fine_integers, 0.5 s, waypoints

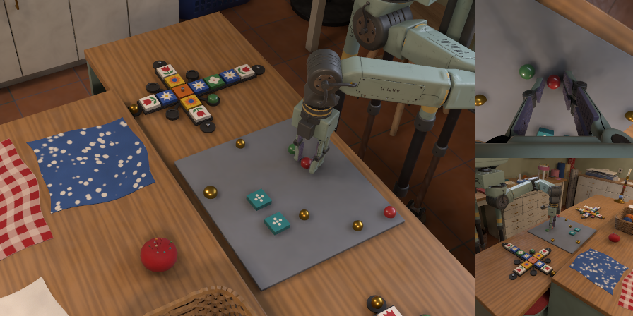R 598 94 32, 0 0 -100, -15 99 0, 34. Camera 1446 625 1054, -52 -45 -73, -70 72 5
59809,9373,3204,2350,-31322,17,3421

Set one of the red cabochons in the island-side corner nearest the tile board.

59820,9332,3130,2345,-31335,10,21
